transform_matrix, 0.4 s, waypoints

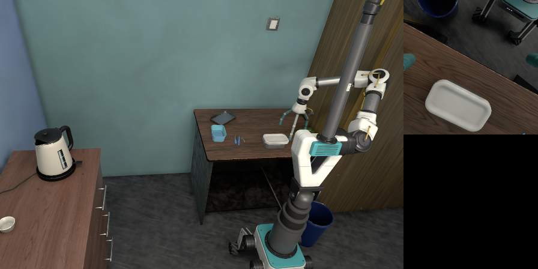R 444 -97 210, 0 -1 -100, 0 100 -1, 166, tips 0 -90 200, 78 45 200, -78 45 200. Base. Camera -906 781 1213, 78 -18 -60, -15 -98 10
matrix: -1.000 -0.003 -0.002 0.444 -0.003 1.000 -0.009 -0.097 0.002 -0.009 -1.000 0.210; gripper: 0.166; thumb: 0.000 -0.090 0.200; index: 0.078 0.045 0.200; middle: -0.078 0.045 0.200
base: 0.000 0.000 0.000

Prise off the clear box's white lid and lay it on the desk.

matrix: -1.000 -0.017 0.000 0.517 -0.017 0.995 -0.096 -0.107 0.002 -0.096 -0.995 0.138; gripper: 0.138; thumb: 0.000 -0.077 0.201; index: 0.066 0.038 0.201; middle: -0.066 0.038 0.201
